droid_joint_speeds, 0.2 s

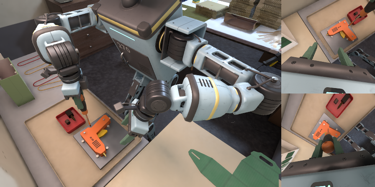R joints 120 -5 -84 75 -86 96 -62, 469 103 239, 0 1 -100, -61 -79 -1, 32. L joints 117 85 -91 132 -91 61 4, 426 304 206, 36 -34 -87, -70 -72 -1, 68. Torso joints 425. Base. Camera 606 555 712, -50 -49 -71, -70 71 1

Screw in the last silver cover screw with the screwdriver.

[-0.01, -0.10, 0.01, -0.33, -0.05, 0.05, -2.24, 0.99, 0.00, 0.01, 0.00, 0.00, 0.00, 0.00, -0.01, 0.38, 0.000, 0.000, 0.000, 0.00]
